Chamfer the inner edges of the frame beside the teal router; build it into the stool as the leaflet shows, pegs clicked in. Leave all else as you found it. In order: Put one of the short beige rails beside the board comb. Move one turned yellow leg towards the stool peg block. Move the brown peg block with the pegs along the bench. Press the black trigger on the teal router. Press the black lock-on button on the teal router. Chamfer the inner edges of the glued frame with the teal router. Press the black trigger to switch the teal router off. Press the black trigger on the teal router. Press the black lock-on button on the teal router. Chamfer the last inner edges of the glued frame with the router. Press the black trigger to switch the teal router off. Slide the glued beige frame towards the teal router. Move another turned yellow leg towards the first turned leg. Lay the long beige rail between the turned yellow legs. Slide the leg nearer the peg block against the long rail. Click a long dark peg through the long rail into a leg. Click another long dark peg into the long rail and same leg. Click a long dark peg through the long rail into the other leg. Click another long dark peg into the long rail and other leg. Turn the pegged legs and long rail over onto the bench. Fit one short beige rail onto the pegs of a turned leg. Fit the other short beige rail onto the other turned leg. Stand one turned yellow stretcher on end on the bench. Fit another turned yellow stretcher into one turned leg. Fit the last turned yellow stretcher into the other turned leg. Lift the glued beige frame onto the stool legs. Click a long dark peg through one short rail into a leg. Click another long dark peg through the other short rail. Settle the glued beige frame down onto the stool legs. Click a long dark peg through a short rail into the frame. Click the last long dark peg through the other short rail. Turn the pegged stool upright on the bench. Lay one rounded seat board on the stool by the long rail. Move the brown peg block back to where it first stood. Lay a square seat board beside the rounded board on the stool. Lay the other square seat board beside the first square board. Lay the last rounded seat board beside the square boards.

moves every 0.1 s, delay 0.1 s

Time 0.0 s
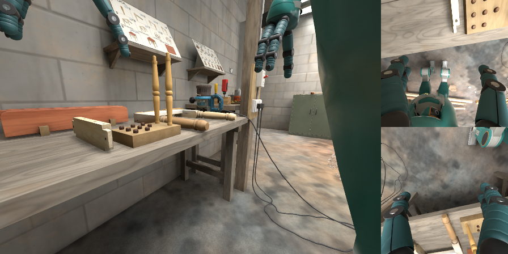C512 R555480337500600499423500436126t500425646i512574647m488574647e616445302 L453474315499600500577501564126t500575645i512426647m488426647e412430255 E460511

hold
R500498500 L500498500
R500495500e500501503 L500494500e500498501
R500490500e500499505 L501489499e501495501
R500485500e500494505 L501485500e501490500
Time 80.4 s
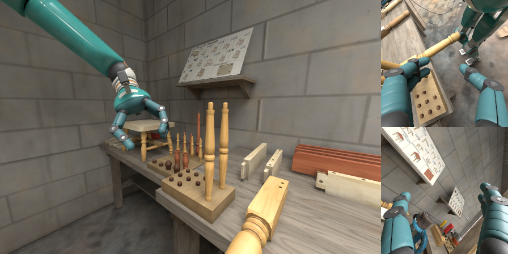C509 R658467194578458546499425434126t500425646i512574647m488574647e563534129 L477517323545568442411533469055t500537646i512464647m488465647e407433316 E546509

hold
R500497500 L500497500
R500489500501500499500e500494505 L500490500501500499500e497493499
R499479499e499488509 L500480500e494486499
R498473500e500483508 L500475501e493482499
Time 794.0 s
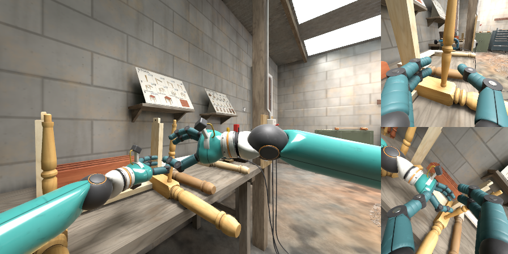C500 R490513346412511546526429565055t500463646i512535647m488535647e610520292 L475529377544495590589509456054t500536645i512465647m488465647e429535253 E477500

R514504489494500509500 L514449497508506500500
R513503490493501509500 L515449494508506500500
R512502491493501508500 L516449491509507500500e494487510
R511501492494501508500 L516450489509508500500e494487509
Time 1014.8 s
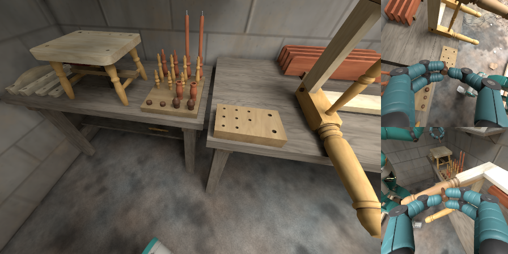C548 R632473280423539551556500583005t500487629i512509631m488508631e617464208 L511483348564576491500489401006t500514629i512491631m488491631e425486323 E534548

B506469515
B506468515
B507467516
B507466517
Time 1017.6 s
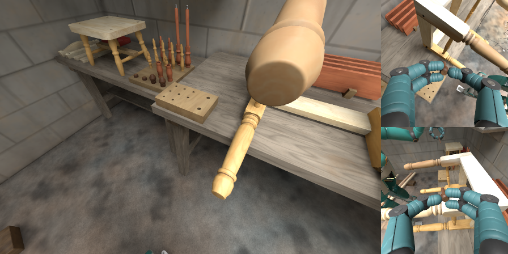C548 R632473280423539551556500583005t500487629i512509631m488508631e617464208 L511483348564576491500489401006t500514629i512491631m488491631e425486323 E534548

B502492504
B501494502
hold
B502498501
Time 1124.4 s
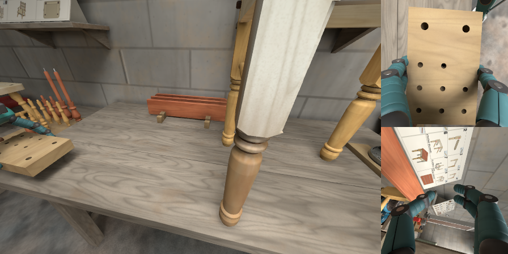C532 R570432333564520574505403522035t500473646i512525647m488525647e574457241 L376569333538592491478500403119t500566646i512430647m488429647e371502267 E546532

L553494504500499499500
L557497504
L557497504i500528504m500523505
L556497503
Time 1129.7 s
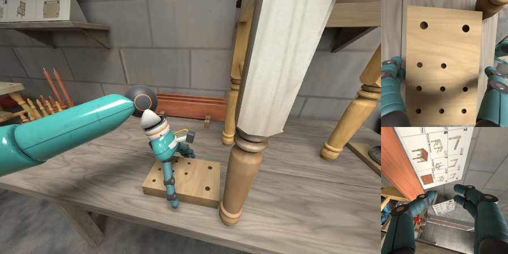C532 R570432333564520574506403522035t500473646i512525647m488525647e574457241 L497581317539592490480497402126t500584639i512417641m488417641e412536283 E546532

L500491500
L500484500
L498478502
L494475505
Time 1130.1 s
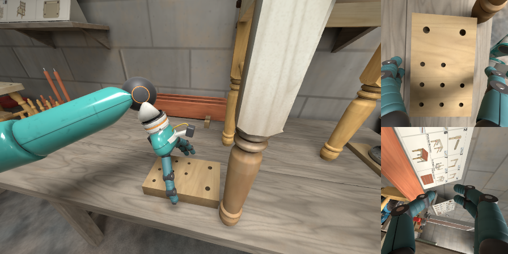C532 R570432333564520574506403522035t500473646i512525647m488525647e574457241 L497576317539592490480498402126t500584639i512417641m488417641e412536284 E546532

L489471509
L483468513
L481469514
L483474512500500500500
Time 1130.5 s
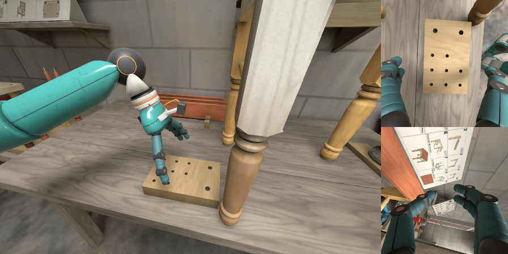C532 R570432333564520574506403522035t500473646i512525647m488525647e574457241 L491563321539592490480498402126t500584640i512417641m488417641e408532289 E546532

L489483508
hold
hold
L500500500
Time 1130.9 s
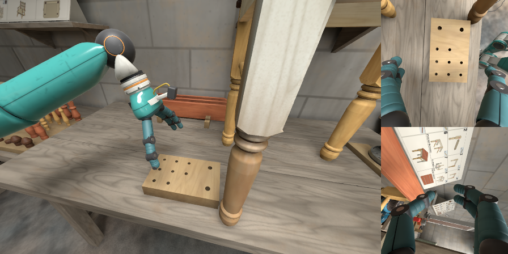C532 R570432333564520574506403522035t500473646i512525647m488525647e574457241 L487557324539592490480498402126t500584640i512417641m488417641e405529292 E546532

hold
Lt500500501i500501500
Lt500497503i500503502m500503502
Lt500494504i500506504m500506504
Lt500492505i500508505m500508505
Lt500493504i500507504m500507504
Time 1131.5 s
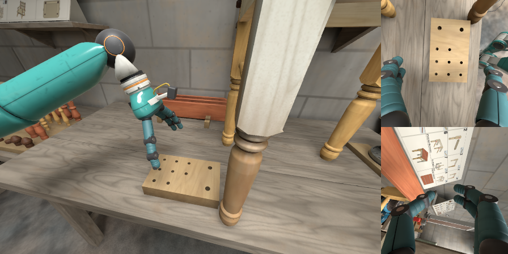C532 R570432333564520574506403522035t500473646i512525647m488525647e574457241 L487556324539592490480498402126t500582642i512419643m488419643e405529292 E546532

hold
Lt500498501
hold
hold
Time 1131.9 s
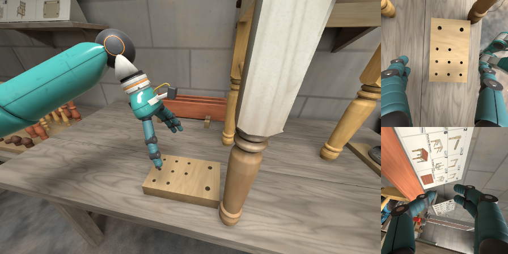C532 R570432333564520574506403522035t500473646i512525647m488525647e574457241 L487556324539592490480498402126t500575646i512426647m488426647e405529292 E546532

R508500488502497505500t500492500i500508500m500508500 L500496514500500502500t500492500i500509500m500509500e507498510
R517500474505494510500t500484500i500517500m500517500 L500492530501500504500t500488500i500512500m500512500e511491524
R527501462507492515500t500477500i500524500m500524500 L501489543502499506500i500511499m500511499e507476539
R530502456507490517500t500474500i500527500m500527500 L500488550502499507500t500492499i500510499m500510499e510472542
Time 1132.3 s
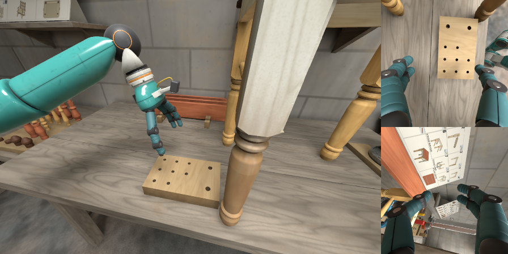C532 R575432326557522579514403517056t500463646i512535647m488535647e580461237 L487554333535593491480498402113t500566646i512436647m488436647e408527297 E546532

R531501452508490518500t500473500i500528500m500528500 L499488555502499508500t500494500i500511500m500511500
R530502450508490518500t500475499i500526499m500526499 L499491553502499508500t500494499i500512500m500512500
R530503450508490518500t500483499i500517499m500517499 L499494550502499508500t500494499i500513500m500513500
R529503449508490518500t500492500 L499495547502499508500t500493500i500512500m500512500
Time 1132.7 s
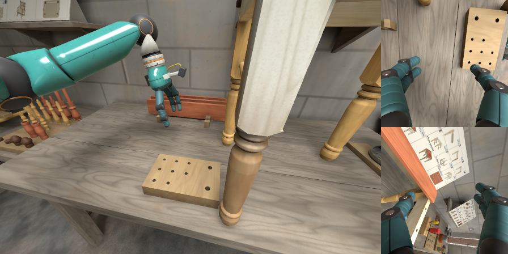C532 R587432304538524589538408509122t500430646i512569647m488569647e595475221 L486550357524597494482498402092t500558646i512449647m488449647e415515314 E546532

R528504449508490518500t500497500 L500497544503499507500t500492500i500512500m500512500
R528505449508490518500 L500499542503499507500t500491500i500512500m500512500
R527506449508490517500 L500501538502499507500t500491500i500512500m500512500
R526506448508490517500 L500501535502499507500t500491500i500512500m500512500
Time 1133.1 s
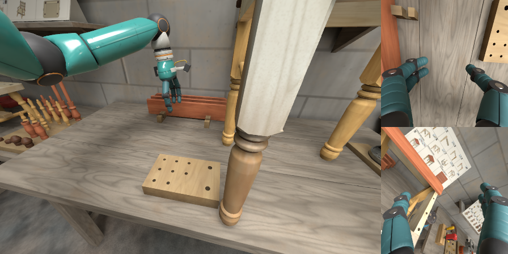C532 R599434281518520596560420505126t500425646i512574647m488574646e601490203 L486549376513599496484498401068t500548645i512463647m488463646e426507324 E546532

R526506448508490517500 L500503531503500506500t500491500i500512500m500512500
R525507449508490517500 L500503527503500505500t500489500i500505500m500506500
R524508448507490517500 L500504522502499504500t500488500i500505500m500505500
R524508448507490516500e494518480 L500504519501499503500t500488500i500504500m500504500
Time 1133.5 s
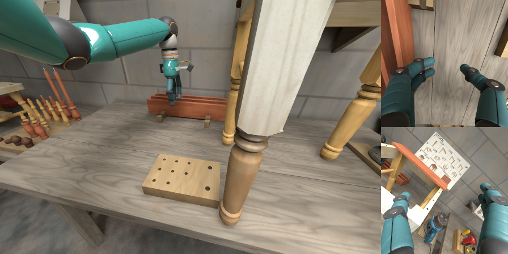C532 R610437258499509600577437506126t500425646i512574647m488574646e600503189 L485550389504600499484499401045t500537646i512474647m488475647e437501330 E546532

R523508448507491516500e493515483 L500505514501500503500t500488500
R521508450507491516500e495512483 L501505510t500493498i500507498m500507498
R518507458506492513500e497508486 L501504507501500501500t500497500i500501500m500501500
R513506469504494510500e498505490 L500504504t500494498i500504499m500504499
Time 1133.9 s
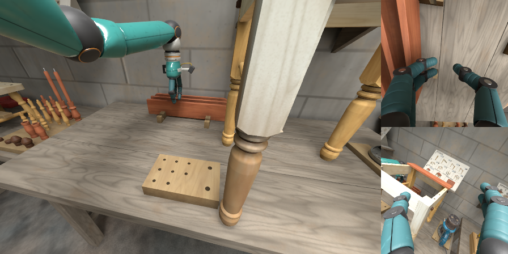C532 R619440235485496599589455511126t500425646i512574647m488574646e598510180 L485552395501600499485499401027t500524645i512480646m488480646e445497332 E546532

R506502484502497505500 Lt500488497i500508498m500508498
Lt500500501i500498501m500498501
R501500500 L499501500
hold
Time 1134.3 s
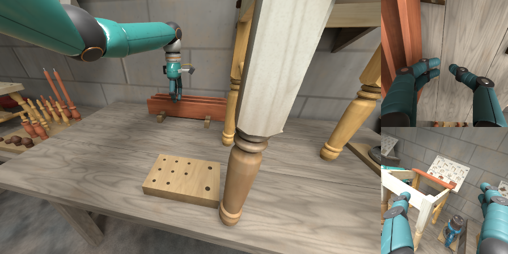C532 R621441228482492598591460514126t500425646i512574647m488574646e597511177 L485553396500600500485500401019t500519644i512482646m488482646e446497332 E546532

hold
Li500499500 B504505497
B510513492
B516521488
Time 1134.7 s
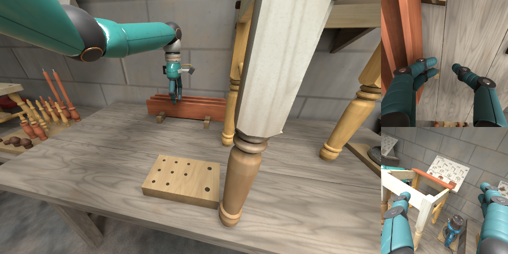C532 R622441228482492598591460514126t500425646i512574647m488574646e598511177 L485552396500600500485500401027t500523646i512478647m488479647e446497332 E546532

B520526485
B521527484
B518524485
B514519489
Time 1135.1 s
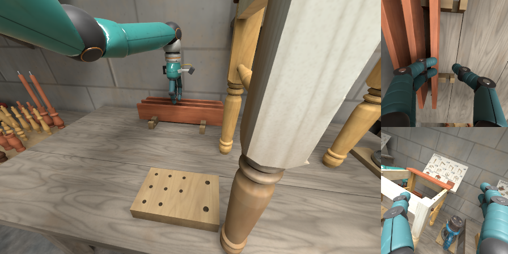C532 R622441229482493598591460514126t500425646i512574647m488574646e598511176 L485553396500600500485500401027t500523646i512478647m488478647e446497330 E546532

B508511493
hold
hold
hold
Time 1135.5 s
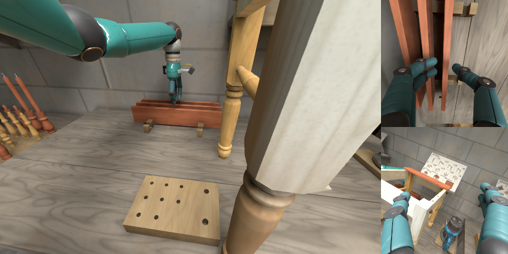C532 R622441229482493598591460514126t500425646i512574647m488574646e597511177 L485553396500600500485500401027t500523646i512478647m488478647e446497332 E546532

hold
hold
hold
hold
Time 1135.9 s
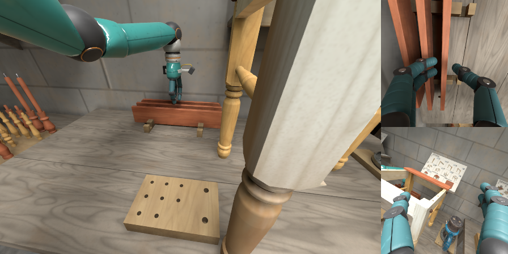C532 R622441228482492598591460514126t500425646i512574647m488574646e597511177 L485553396500600500485500401027t500523646i512478647m488478647e446497332 E546532

hold
hold
hold
L498511499
L497521498501499501500
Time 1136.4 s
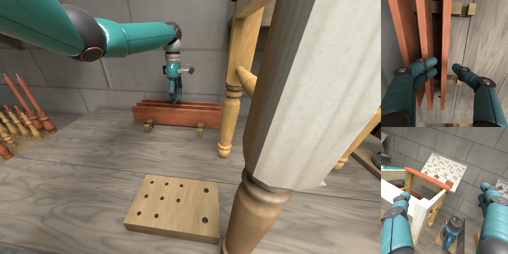C532 R622441228482492598591460514126t500425646i512574647m488574646e597511177 L485553396500600500485500401027t500523646i512478647m488478647e446497332 E546532

L497523497
L499520498501499500500
L499517499
L500514500
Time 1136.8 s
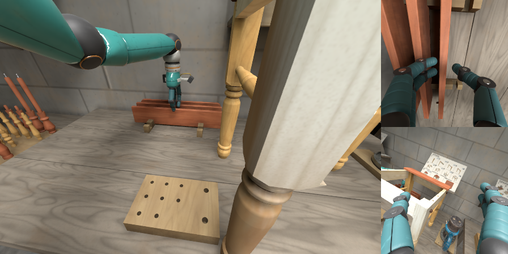C532 R622441228482492598591460514126t500425646i512574647m488574646e597511177 L484562395500600501486501401028t500523646i512478647m488478647e446501331 E546532

L500511500
L500507500
L500503500
hold
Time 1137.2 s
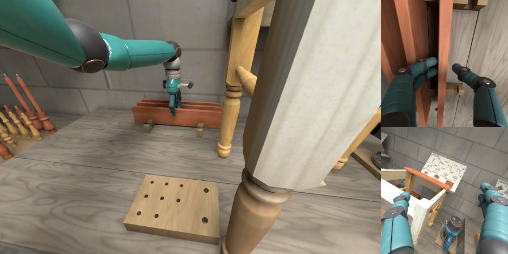C532 R622441228482492598591460514126t500425646i512574647m488574646e597511177 L484567395500600501486501401027t500523646i512479647m488478647e447502330 E546532

hold
L500501501t500494500i500505500m500505500
hold
L500500502t500494500i500505500m500505500
Lt500494500i500505500m500506500
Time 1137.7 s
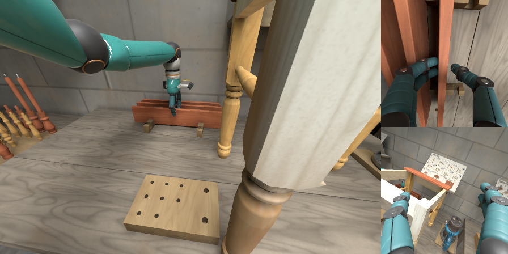C532 R622441228482492598591460514126t500425646i512574647m488574646e597511177 L484567395500600501486501401020t500519646i512482647m488482647e447502330 E546532

Lt500495500i500505500m500506500
Lt500494500i500505500m500506500
Lt500489495i500508497m500508496
Lt500478488i500516492m500516492
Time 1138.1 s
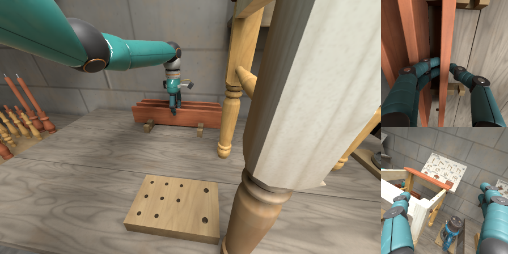C532 R622441228482492598591460514126t500425646i512574647m488574646e597511177 L484567396500600501486501401013t500515646i512485647m488485648e448502330 E546532

Lt500471482i500523488m500523488
hold
Li500523489m500524489
hold
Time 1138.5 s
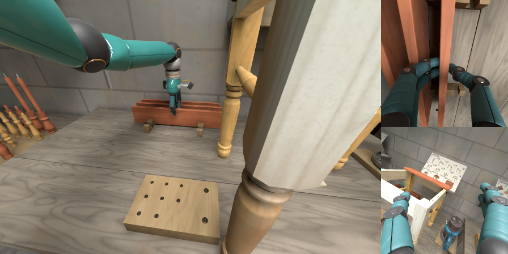C532 R622441228482492598591460514126t500425646i512574647m488574646e597511177 L484567396500600501486501401009t500513645i512486646m488486646e448502330 E546532

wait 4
L500498500
hold
hold
L500499500
L500498500
L500491500
L500482500
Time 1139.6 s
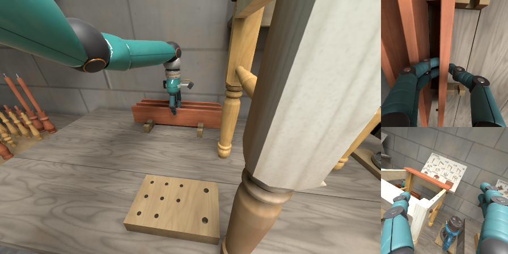C532 R622441228482492598591460514126t500425646i512574647m488574646e597511177 L484567396500600501486501401009t500513645i512486646m488486646e448502330 E546532

L500473500
L500466500
L500459500
L499456499501501500500
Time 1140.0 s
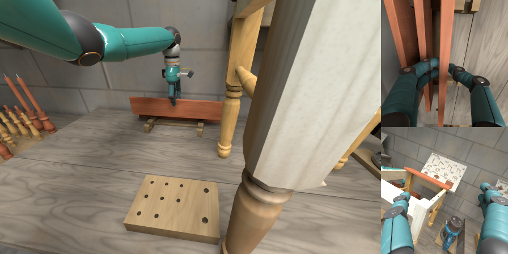C532 R622441228482492598591460514126t500425646i512574647m488574646e597511177 L484554396500600501486501401009t500512645i512486646m488486647e445499331 E546532

L496456498506505502500
L493458497512509505500
L492456494516512506500
L493454491518514506500
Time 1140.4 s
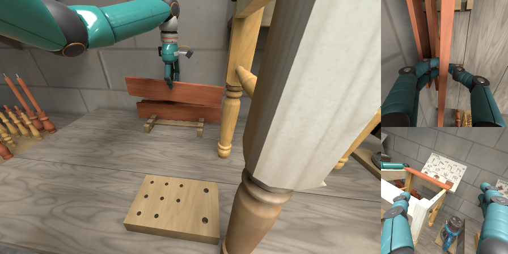C532 R622441228482492598591460514126t500425646i512574647m488574646e597511177 L482535395496599515476514404009t500512645i512486646m488486647e437494333 E546532

L495450490518516506500
L496447489518517506500e472478499
L498445488518518506500e470466500
L500445486516518506500e473462499
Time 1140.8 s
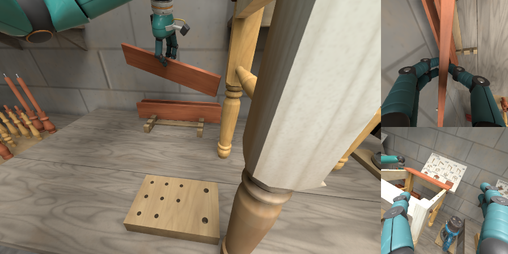C532 R622441228482492598591460514126t500425646i512574647m488574646e597511177 L480512391495590544452536420009t500512645i512486646m488486647e424488332 E546532

L502446485515517506500e479467498
L503444486516517505500
L504447485515518506500
L505445484516518507500
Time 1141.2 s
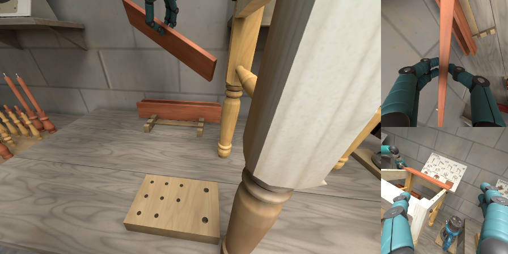C532 R622441229482492598591461514126t500425646i512574647m488574646e598511177 L481487385502576565429547447009t500512645i512486646m488486647e414473331 E546532

L508447483515518507500
L509448483515518508500t500473485i500524489m500525488
L511448482515518509500
L513450481514518509500
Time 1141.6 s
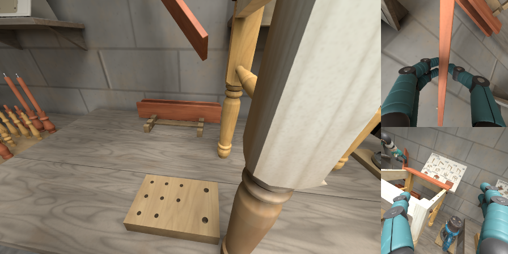C532 R622440228482492598591460514126t500425646i512574647m488574646e598511177 L485463378514559579413546481009t500512645i512486646m488486647e409461329 E546532

L515451480514518509500
L517452480515518510500
L519454480515518511500
L521456478515518512500
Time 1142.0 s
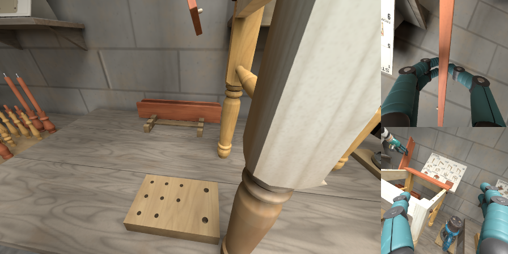C532 R622440228482492598591460514126t500425646i512574647m488574646e598511177 L492442369528544585406532514009t500512645i512486646m488486647e410451328 E546532

L523460478514517512500
L525463478514517513500
L528465477514517514500
L529468476514516514500
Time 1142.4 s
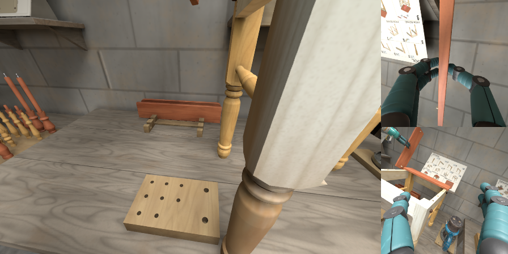C532 R622440228482492598591460514126t500425646i512574647m488574646e598511177 L503424359543533584410507543009t500512645i512486646m488486647e418447331 E546532

L531472475515515514500
L533475475515514515500
L536479475514514516500
L539483474514514517500
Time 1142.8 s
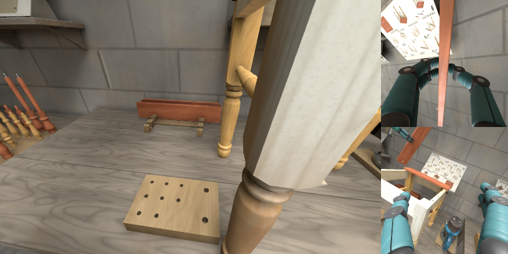C532 R622440228482492598591460514126t500425646i512574647m488574646e598511177 L518412348554527579424476560009t500512645i512486646m488486647e434442335 E546532

L540487474515512517500
L542491474515511517500
L544496473515510518500
L546500473515509518500
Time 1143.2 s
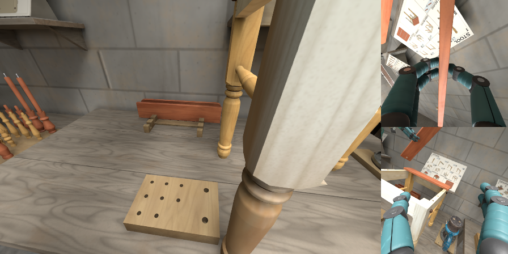C532 R622440228482492598591460514126t500425646i512574647m488574646e598511177 L536407336561526575447444563009t500512645i512486646m488486647e452435334 E546532

L548505472515509518500
L549509472514508518500
L548513474514506518500
L547516475514505517500
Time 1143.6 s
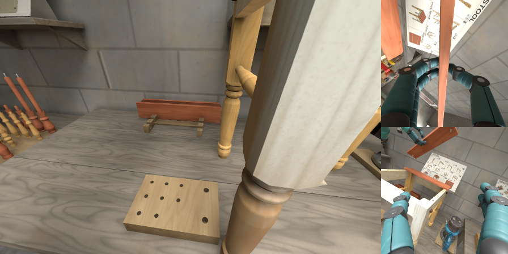C532 R622440228482492598591460514126t500425646i512574647m488574646e598511177 L558410324562528573474419553009t500512645i512486646m488486647e471429328 E546532

L547518476514504516500
L547521476514503516500
L546524476513503515500t500474486i500525488m500525487
L543524478512502514500
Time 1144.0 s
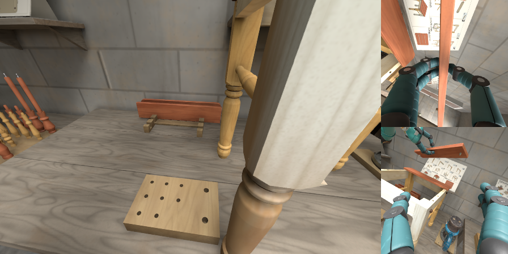C532 R622440228482492598591460514126t500425646i512574647m488574646e598511177 L579419314559528576499406535009t500512645i512486646m488486647e490426318 E546532

L536520482511501511500
L527515487508501508500
L514508494504501504500
L503502498
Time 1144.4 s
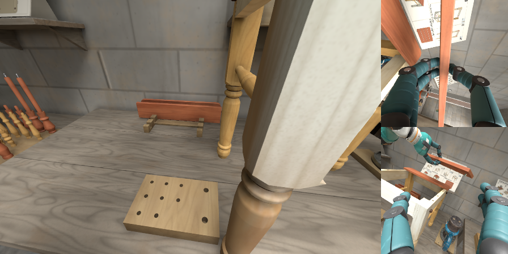C532 R622440228482492598591460514126t500425646i512574647m488574646e597511177 L593428307555526579515403521009t500513645i512486646m488486646e503427307 E546532

hold
hold
hold
hold
L500500500
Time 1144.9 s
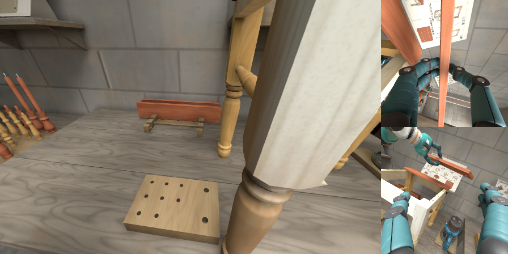C532 R622440228482492598591460514126t500425646i512574647m488574646e598511177 L594428307556526579515403521009t500513645i512486646m488486646e504427306 E546532

hold
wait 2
B499498502
B496494508
L500499499501500500500 B493489517
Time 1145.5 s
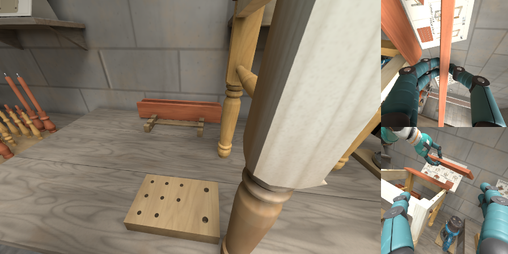C532 R622440229482493598591460514126t500425646i512574647m488574646e597511177 L594428307556526579515403521009t500513645i512486646m488486646e504427306 E546532

B489482527
B486477535
B484472541
B482469545
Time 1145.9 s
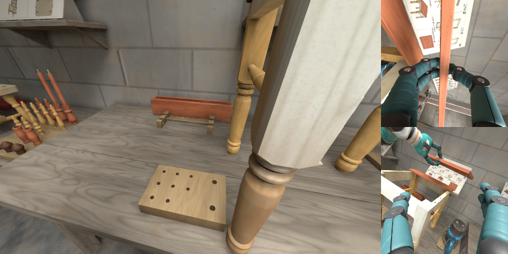C532 R622440228482492598591460514126t500425646i512574647m488574646e597511177 L594428307556526579515403521009t500513645i512486646m488486646e505427308 E546532

B481466549
B480465552
B480464553
B480466550
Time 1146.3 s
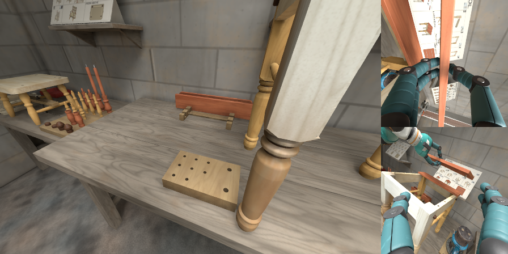C532 R622440228482492598591460514126t500425646i512574647m488574646e597511177 L594428307556526579515403521009t500513645i512486646m488486646e505427308 E546532

B481468547
B483470544
B486474539
B488480530
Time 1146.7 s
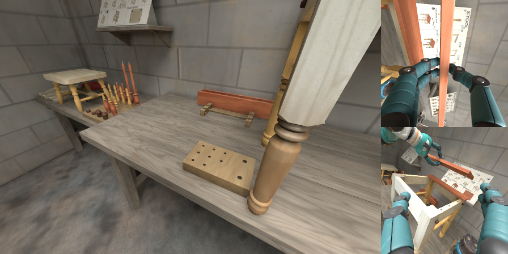C532 R622440228482492598591460514126t500425646i512574647m488574646e597511177 L594428307556525579515403521009t500513645i512486646m488486646e505427308 E546532

B491485522
L499500502 B495491514
hold
hold
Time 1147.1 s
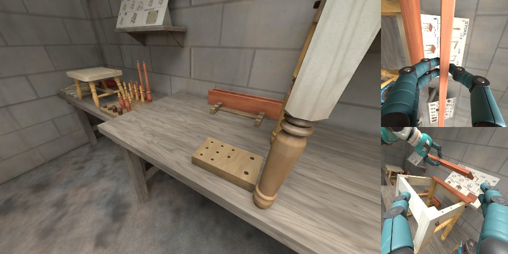C532 R622440228482492598591460514126t500425646i512574647m488574646e598511177 L594428307556525579515403520009t500513645i512486646m488486646e504427307 E546532

hold
hold
hold
hold
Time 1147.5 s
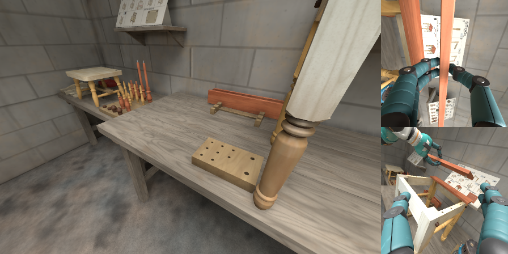C532 R622440228482492598591460514126t500425646i512574647m488574646e598511177 L594428307556526579515403521009t500513645i512486646m488486646e504427306 E546532

hold
hold
E490493
E465477
E432454
